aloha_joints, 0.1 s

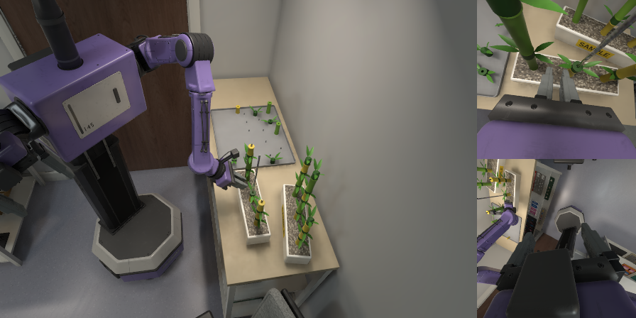R joints 154 68 67 103 -3 -132 101, 401 -292 526, 14 26 -96, -17 -94 -28, 94. L joints 122 -3 23 103 62 64 129, 550 199 123, 49 50 -71, 72 -70 0, 18. Torso joints 832. Base. Camera 856 -340 1014, -33 54 -77, 81 59 6
[2.134, -0.044, 0.402, 1.801, 1.078, 1.121, 2.252, 0.19, 2.686, 1.186, 1.174, 1.798, -0.048, -2.296, 1.761, 1.00, 0.832, 0.000, 0.000, 0.000]

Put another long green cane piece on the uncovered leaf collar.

[2.136, -0.048, 0.406, 1.804, 1.081, 1.126, 2.253, 0.19, 2.686, 1.186, 1.174, 1.798, -0.048, -2.297, 1.761, 1.00, 0.832, 0.000, 0.000, 0.000]
